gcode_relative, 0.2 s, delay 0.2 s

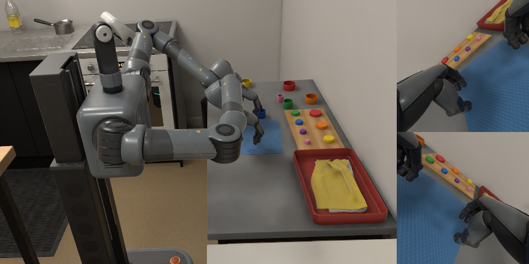R 481 148 52, 1 0 -100, 99 -10 1, 36, tips 17 20 124, 26 73 125, 6 73 125, -15 73 121. L 499 331 52, 0 0 -100, -100 9 0, 37, tips 17 -20 123, 26 -73 124, 6 -74 124, -15 -74 121. Base. Camera 353 -1098 829, -4 86 -51, 100 1 -7

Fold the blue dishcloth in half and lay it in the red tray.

T1 G91 G1 X0.2 Y0.1 Z-11.1 A0.0 B0.0 C0.0 S36.6
T2 G91 G1 X0.3 Y-0.4 Z-10.2 A0.0 B0.0 C0.0 S36.9
